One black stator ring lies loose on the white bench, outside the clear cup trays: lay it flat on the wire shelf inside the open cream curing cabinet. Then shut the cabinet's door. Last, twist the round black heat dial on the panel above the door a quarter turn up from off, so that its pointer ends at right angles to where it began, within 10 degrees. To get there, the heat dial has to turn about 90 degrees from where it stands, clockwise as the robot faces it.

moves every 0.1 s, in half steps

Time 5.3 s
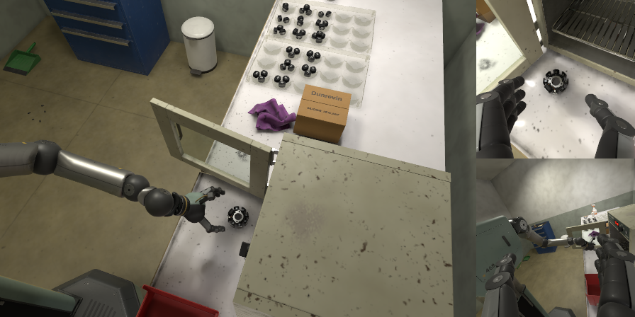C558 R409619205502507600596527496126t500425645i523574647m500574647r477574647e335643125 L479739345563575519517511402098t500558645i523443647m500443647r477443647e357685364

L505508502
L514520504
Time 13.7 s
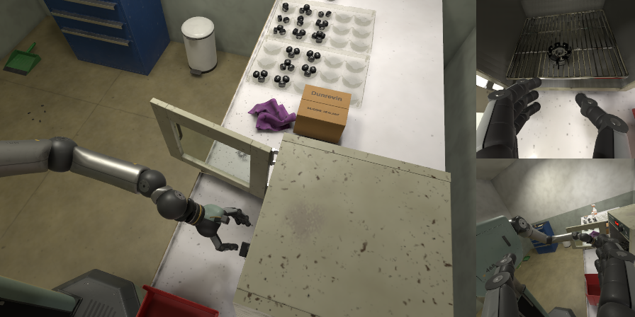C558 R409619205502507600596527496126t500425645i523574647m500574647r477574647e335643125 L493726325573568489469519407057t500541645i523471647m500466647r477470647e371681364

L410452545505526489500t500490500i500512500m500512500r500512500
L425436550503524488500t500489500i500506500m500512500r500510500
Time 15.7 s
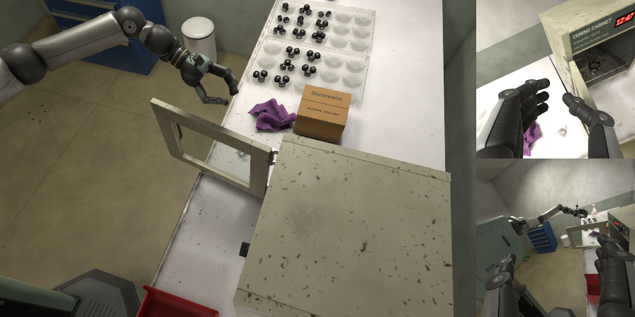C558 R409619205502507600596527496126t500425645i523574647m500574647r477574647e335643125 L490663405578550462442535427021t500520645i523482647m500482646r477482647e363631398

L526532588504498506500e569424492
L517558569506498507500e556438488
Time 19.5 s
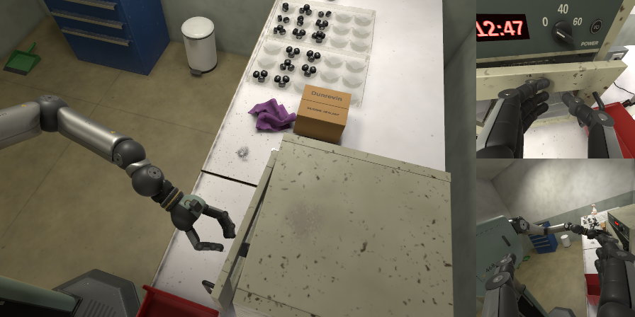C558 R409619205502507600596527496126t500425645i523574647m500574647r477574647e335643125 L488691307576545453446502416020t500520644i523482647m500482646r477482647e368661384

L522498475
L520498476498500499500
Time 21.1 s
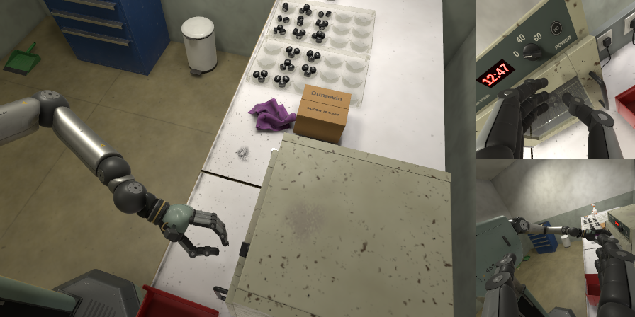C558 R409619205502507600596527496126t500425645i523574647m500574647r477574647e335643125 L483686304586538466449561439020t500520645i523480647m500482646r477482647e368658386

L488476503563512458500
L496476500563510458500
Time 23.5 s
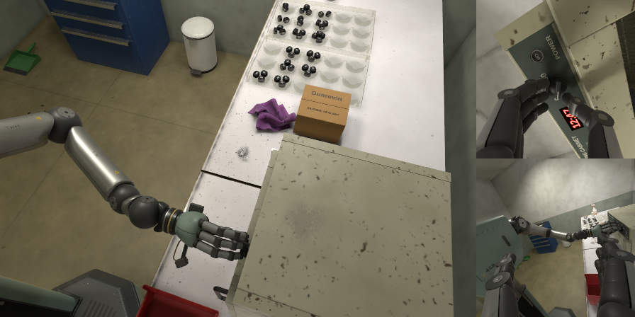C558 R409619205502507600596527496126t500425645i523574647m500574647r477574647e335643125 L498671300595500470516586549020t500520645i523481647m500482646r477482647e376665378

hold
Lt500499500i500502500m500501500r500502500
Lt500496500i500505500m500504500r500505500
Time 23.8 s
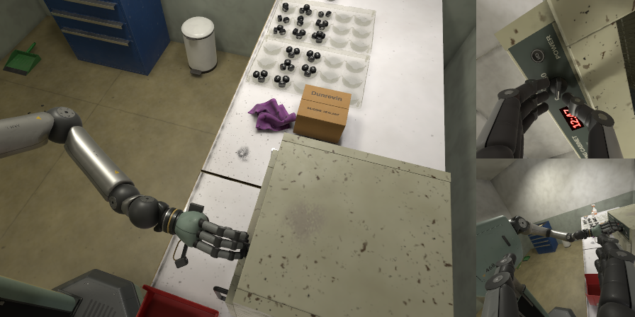C558 R409619205502507600596527496126t500425645i523574647m500574647r477574647e335643125 L498671300595500470516586549020t500519644i523482647m500482646r477482647e376665378

Lr500505500
Lt500496500i500505500m500504500r500505500
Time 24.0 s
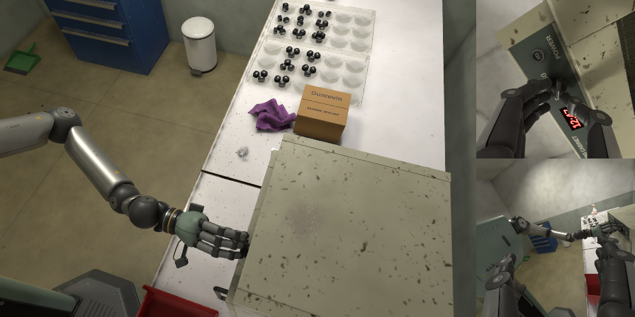C558 R409619205502507600596527496126t500425645i523574647m500574647r477574647e335643125 L498671300595500470516586549015t500517645i523485647m500485646r477486647e376665378

Lt500496500i500505500m500504500r500505500
L498498499t500501500i500505500m500504500r500504500
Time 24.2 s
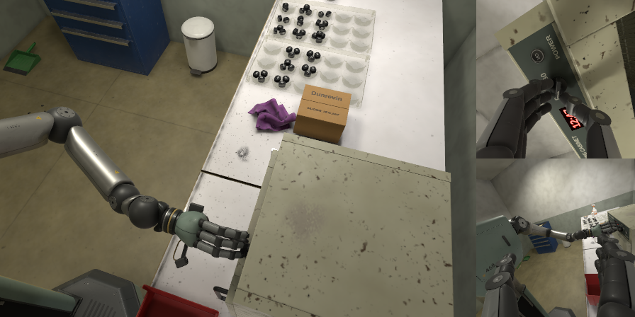C558 R409619205502507600596527496126t500425645i523574647m500574647r477574647e335643125 L498671301595500470516586549011t500516645i523488647m500487646r477488647e376665378

Lm500504500
Lt500494498i500502499m500502499r500503499
Lt500484494i500506497m500506498r500507497
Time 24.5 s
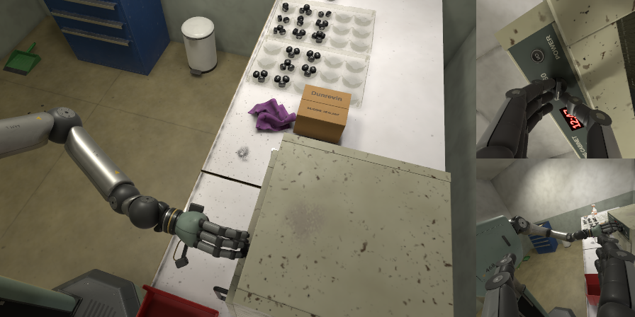C558 R409619205502507600596527496126t500425645i523574647m500574647r477574647e335643125 L498671300595500470516586549010t500517645i523490646m500489646r477490647e376665378

Lt500476489i500510495m500510496r500511495
hold
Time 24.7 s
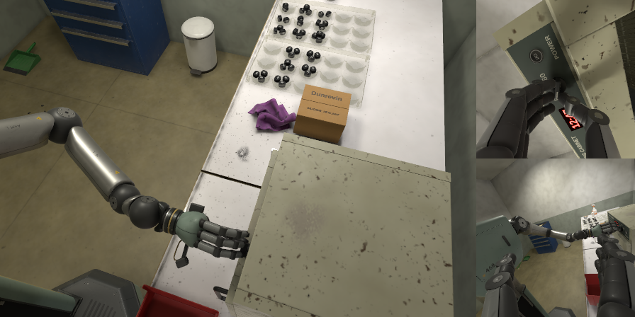C558 R409619205502507600596527496126t500425645i523574647m500574647r477574647e335643125 L498672301595500470515586549003t500512644i523491646m500491645r477495644e376666378

Lt500481491i500510496
Lt500484492r500502500
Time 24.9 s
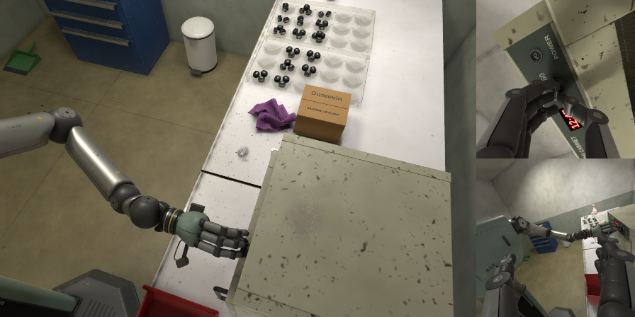C558 R409619205502507600596527496126t500425645i523574647m500574647r477574647e335643125 L498672301595500470515586549003t500511644i523491646m500491645r477500642e376666378

L495494498505500498500t500485493i500509497m500507497r500499501
L495494498511500496500t500486494m500506497
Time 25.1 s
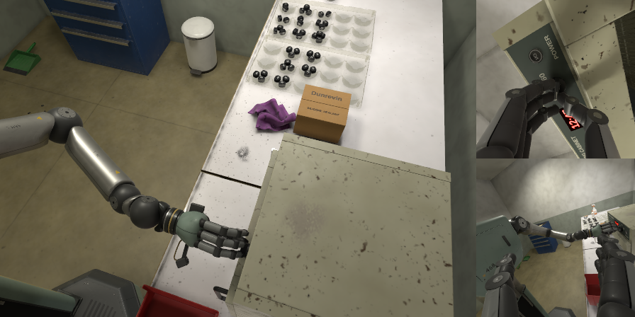C558 R409619205502507600596527496126t500425645i523574647m500574647r477574647e335643125 L498672301595500470516585550003t500512644i523491646m500491645r477500643e376665378

L495492498518500493500t500487495i500508497m500506498r500498501
L495492498527500493500t500488495m500505498r500498501
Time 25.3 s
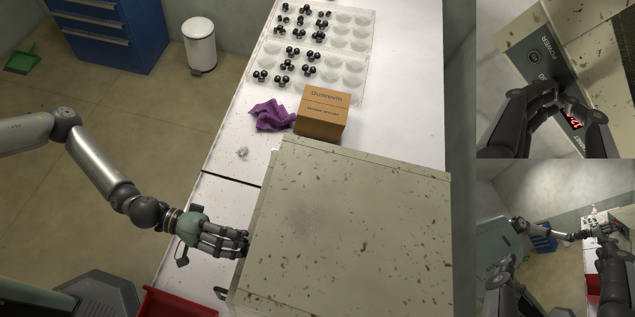C558 R409619205502507600596527496126t500425645i523574647m500574647r477574647e335643125 L498672301595500470517582555003t500512644i523490646m500491645r477499643e376665378

L495492496533500490500t500488495i500508497m500504499r500498501
L495492496536500488500t500489495i500507497m500503499r500498501
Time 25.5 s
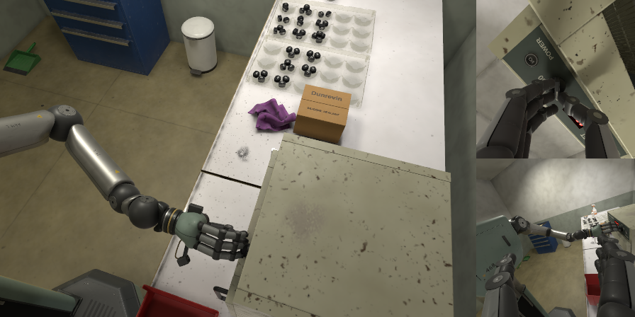C558 R409619205502507600596527496126t500425645i523574647m500574647r477574647e335643125 L498671300595500470520574564003t500512644i523491646m500491646r477498644e377664378

L495494496536500488500t500490496i500505498r500498501e514486504
L496494498536500488500t500492496i500504498
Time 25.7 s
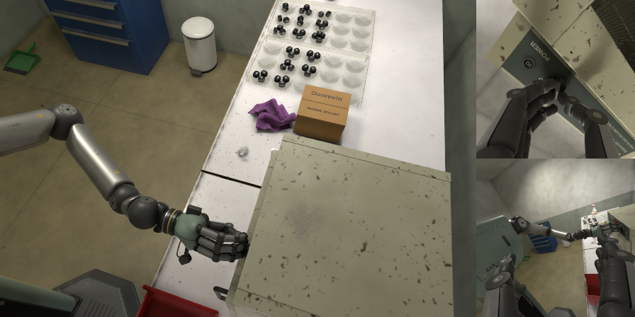C558 R409619205502507600596527496126t500425645i523574647m500574647r477574647e335643125 L498671300595500470523564574004t500512644i523492646m500491646r477497644e378662379

L496494498538500488500t500493497i500503499m500503499r500498501
L495496496538500488500
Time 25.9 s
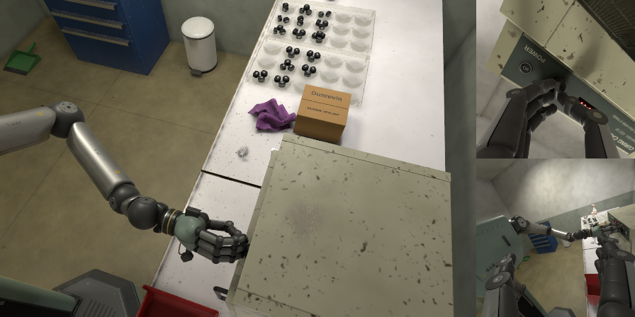C558 R409619205502507600596527496126t500425645i523574647m500574647r477574647e335643125 L497671300595500470526551582004t500512644i523491646m500491646r477497644e379661379

L495496496536500488500t500494497
L496496498536500488500r500499500
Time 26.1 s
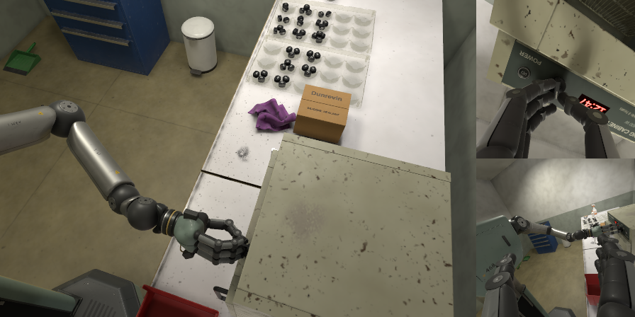C558 R409619205502507600596527496126t500425645i523574647m500574647r477574647e335643125 L497671299595500470528538588004t500512644i523491646m500490646r477496645e380660379

L496496498535500489500
L497496497535500489500t500493498i500506498
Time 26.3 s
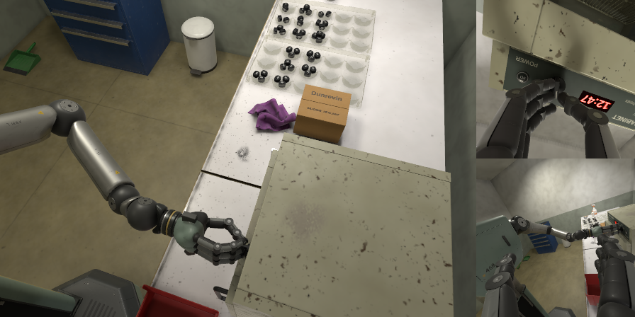C558 R409619205502507600596527496126t500425645i523574647m500574647r477574647e335643125 L497670299595500470529525592004t500512644i523490646m500490646r477495645e380660380

L496496498536500488500t500492497m500504498r500501500
L496498498536500488500t500491497i500507498
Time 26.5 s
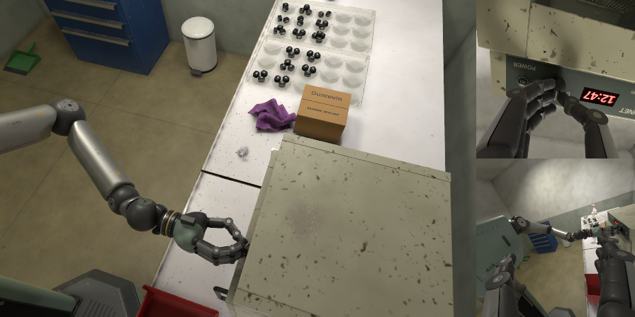C558 R409619205502507600596527496126t500425645i523574647m500574647r477574647e335643125 L497670298595500470530511595004t500511644i523492646m500489646r477495645e381659380

L496498498536500488500t500493497i500505498m500507497
L496498498535500489500t500494498m500506498
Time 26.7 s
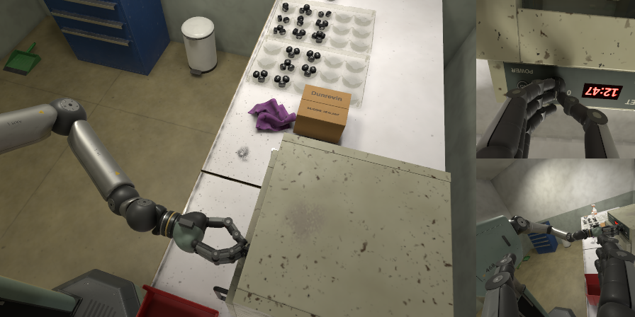C558 R409619205502507600596527496126t500425645i523574647m500574647r477574647e335643125 L497670298595500470530497595004t500511644i523490647m500490646r477496645e382659380

L497498497536500488500t500494498i500506498m500505499
L497498497536500488500t500495498i500506498m500503499r500499500
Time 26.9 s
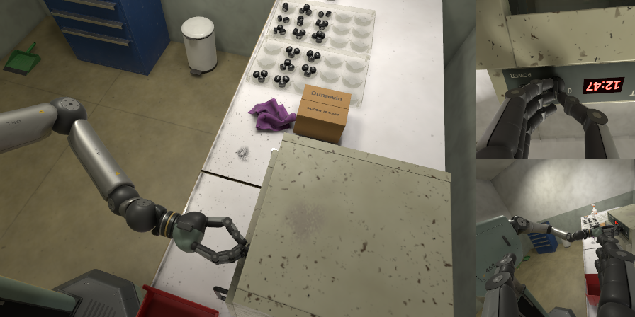C558 R409619205502507600596527496126t500425645i523574647m500574647r477574647e335643125 L497670298595500470530483594004t500512645i523488647m500491646r477496645e382658380

L497500497536500488500
L497500497536500488500m500501499
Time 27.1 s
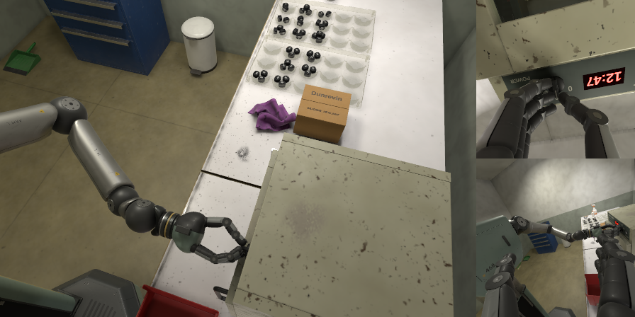C558 R409619205502507600596527496126t500425645i523574647m500574647r477574647e335643125 L496670297595500470528469591005t500514645i523486648m500491646r477496645e383658380

L499500497535500489500t500494498r500499501
L499502497530500492500t500493498i500511496
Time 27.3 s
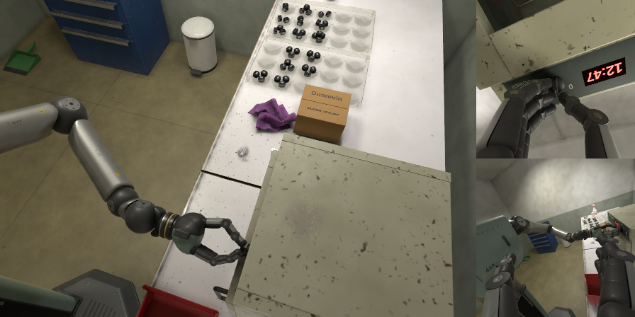C558 R409619205502507600596527496126t500425645i523574647m500574647r477574647e335643125 L496670297595500470527456586005t500513645i523487648m500490646r477495645e383657380

L498500499521500492500t500493497i500511495m500503499
L499500502513500495500i500510496
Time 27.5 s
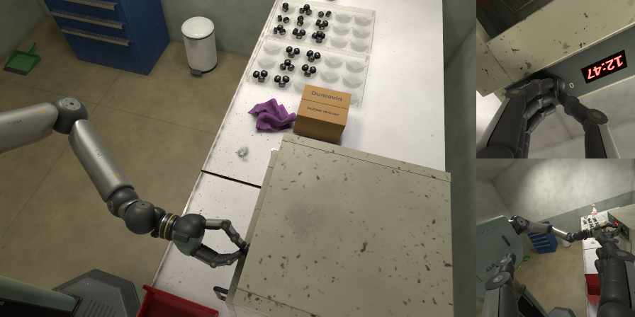C558 R409619204502507600596527496126t500425645i523574647m500574647r477574647e335643125 L496671297595500470526448582005t500512645i523488647m500490646r477495646e383657380

L499500502507500499500t500495498i500507498
hold
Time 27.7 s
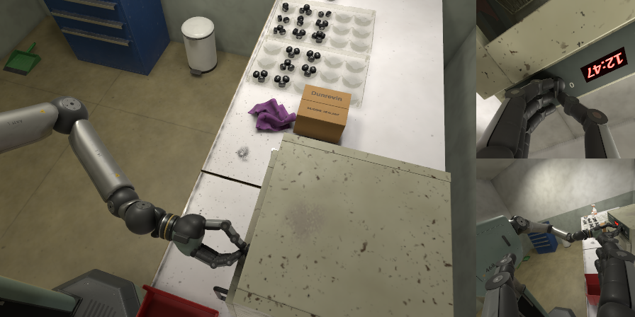C558 R409619204502507600596527496126t500425645i523574647m500574647r477574647e335643125 L496671296595500470525446580004t500512645i523489647m500490646r477495646e384657380

Li500508497
hold
Lt500497499i500506498m500502500
Lt500499500i500502500m500501500
L498498504t500501500i500499500m500499500
Lr500499500
Lt500501500i500499500m500499500r500498500
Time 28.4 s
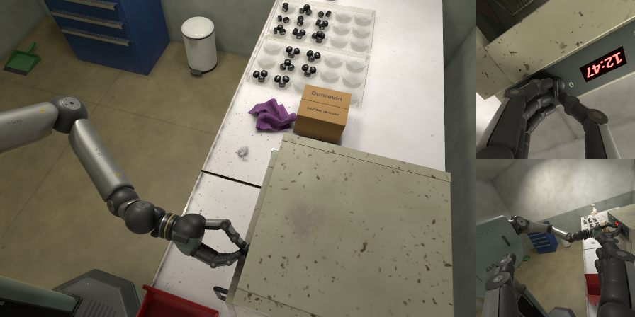C558 R409619205502507600596527496126t500425645i523574647m500574647r477574647e335643125 L496671297595500470525445580007t500513645i523487648m500488646r477494646e383657380

Lt500502500m500499500
Lt500503500i500497500m500497500r500496500
Lt500507500i500493499m500493500r500491501
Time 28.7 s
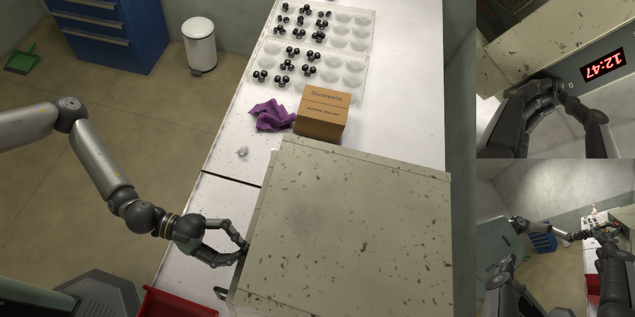C558 R409619205502507600596527496126t500425645i523574647m500574647r477574647e335643125 L496671297595500470525446580009t500514645i523486648m500487647r477493646e383657380

Lt500506500m500493500r500490501
Li500497499m500496500r500491501
